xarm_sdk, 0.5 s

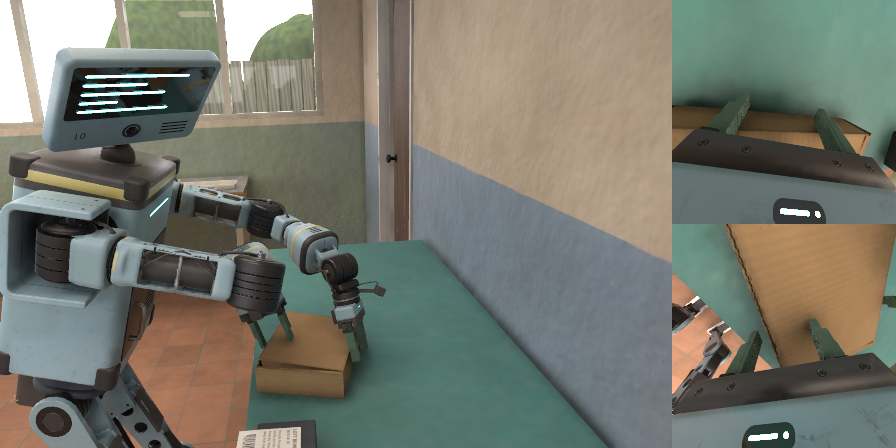R 371 10 78, 32 -9 -94, 90 -28 34, 67. L 577 -22 48, 18 -26 -95, -32 -93 19, 90. Base. Camera 433 -1147 693, 8 96 -27, 99 -9 -3
right.set_servo_cartesian([371.5, 10.2, 78.5, 160.3, -0.4, 72.8])
right.set_gripper_position(514)
left.set_servo_cartesian([577.0, -21.7, 48.1, 168.4, -14.6, -16.0])
left.set_gripper_position(696)
base.move(0.0, 0.0, 0.0)

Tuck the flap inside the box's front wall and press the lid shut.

right.set_servo_cartesian([369.5, 11.0, 65.0, 161.6, -0.1, 72.9])
right.set_gripper_position(512)
left.set_servo_cartesian([577.0, -21.6, 48.1, 168.4, -14.6, -16.0])
base.move(0.0, 0.1, 0.0)
